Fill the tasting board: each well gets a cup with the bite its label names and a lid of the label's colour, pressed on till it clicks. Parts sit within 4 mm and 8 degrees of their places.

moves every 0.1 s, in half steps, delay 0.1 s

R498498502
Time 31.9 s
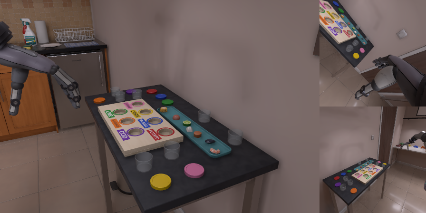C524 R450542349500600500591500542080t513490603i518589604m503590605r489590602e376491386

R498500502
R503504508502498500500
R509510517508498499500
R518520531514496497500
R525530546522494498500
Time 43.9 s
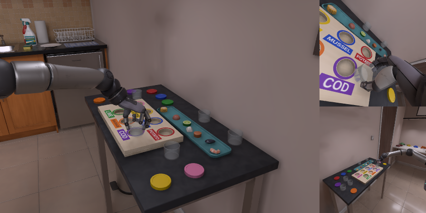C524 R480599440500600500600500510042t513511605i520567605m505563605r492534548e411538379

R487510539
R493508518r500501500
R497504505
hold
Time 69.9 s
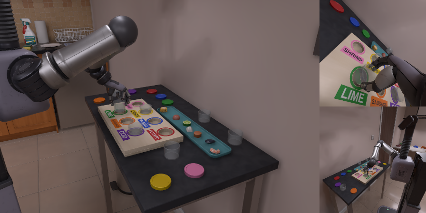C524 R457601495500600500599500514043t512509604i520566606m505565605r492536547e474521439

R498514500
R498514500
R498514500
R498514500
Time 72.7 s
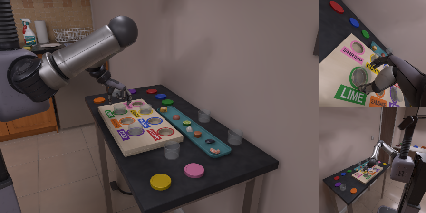C524 R457600495500600500599500514060t513503604i520576605m505576605r492534555e474521439

R481500573500474500500t500504500i500497500m500497500
R475500598500464500500t500499500i500499500m500499500
R472498615500458500500
R469498620500456500500m500501500
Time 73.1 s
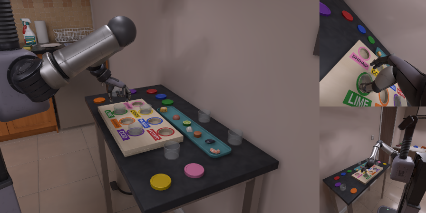C524 R455600502500600500597500523054t513506604i520574605m505573605r492533555e472521444

R470498622500454500500
R468500622502454500500
R468500624502452500500e474530558
R468498624502452500500
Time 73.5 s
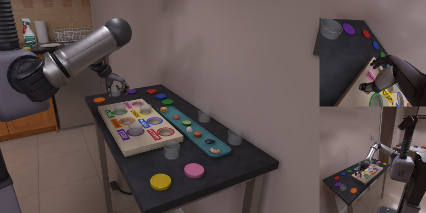C524 R450600523500600499588501548056t513505604i520573605m505574605r492533555e467524454

R470498624502454500500
R470498622502454500500
R470498622502454500500
R469500620500454500500
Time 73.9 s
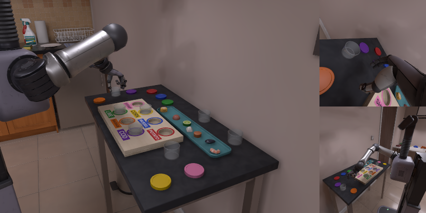C524 R445600543500600499572500569056t513505604i520573605m505574605r492533555e462529464

R475506604502460500500
R478514581502468502500
R487518551502480500500
R493518526
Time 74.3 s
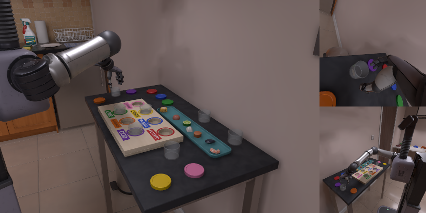C524 R441601560500600499555501583056t513505604i520573605m505574605r492533555e455536472

hold
R498506502500498500500
hold
R500500498
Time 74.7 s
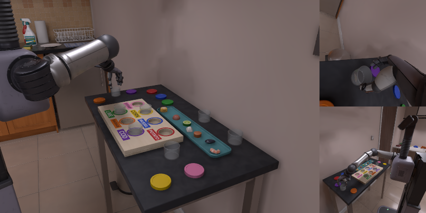C524 R440604563500600500551500586056t513505604i520573605m505574605r492533555e453538474

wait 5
R500498498
hold
hold
hold
hold
R498502500
R498506500502500500500
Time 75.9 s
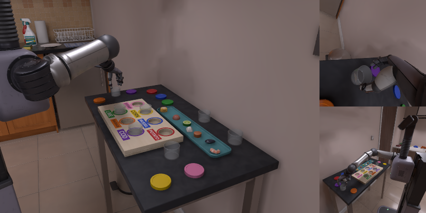C524 R441604563500600499551501586056t513505604i520573605m505574605r492533555e453538474

R498510500
R500514498
R500514498
R498514498
